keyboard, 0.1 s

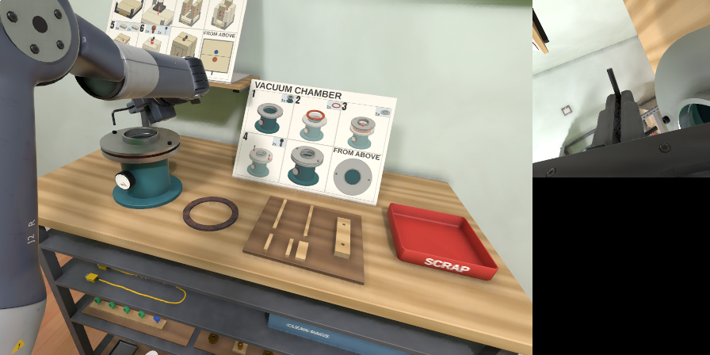R -316 202 683, -76 44 48, 37 90 -24, 4. Base. Camera 405, 4 48 88, 100 -8 0

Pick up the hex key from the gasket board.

> f3 e1 x4
